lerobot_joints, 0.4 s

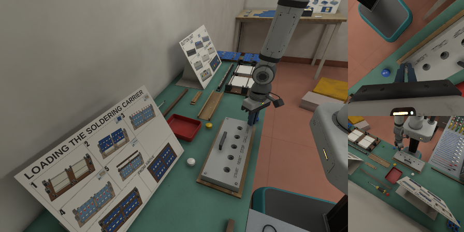R joints 10 30 142 -1 7 -149, 375 -58 850, 0 0 -100, 64 77 0, 8. Torso joints 539. Base. Camera 451 613 1370, 30 -73 -61, -94 -33 -6
{"j1.pos": 10.3, "j2.pos": 30.2, "j3.pos": 142.3, "j4.pos": -1.3, "j5.pos": 7.2, "j6.pos": -149.0, "grip.pos": 7, "t1.pos": 538.6, "forward.pos": 0.0, "left.pos": 0.0, "turn_left.pos": 0.0}

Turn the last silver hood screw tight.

{"j1.pos": 10.5, "j2.pos": 30.2, "j3.pos": 142.5, "j4.pos": -0.1, "j5.pos": 7.1, "j6.pos": -99.1, "grip.pos": 0, "t1.pos": 538.6, "forward.pos": 0.0, "left.pos": 0.0, "turn_left.pos": 0.0}
